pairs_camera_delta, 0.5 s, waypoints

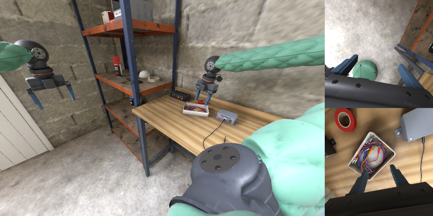R 239 -44 661, -9 83 56, 60 49 -63, 60. L -498 -30 517, 0 87 50, 63 -38 67, 110. Camera 391, 0 -87 -50

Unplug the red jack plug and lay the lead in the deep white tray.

R: position x=-29 y=-21 z=-46 rotation rx=-4.1 ry=-4.4 rz=-9.0 | L: position x=+0 y=+0 z=+1 rotation rx=+0.0 ry=+0.1 rz=+0.0
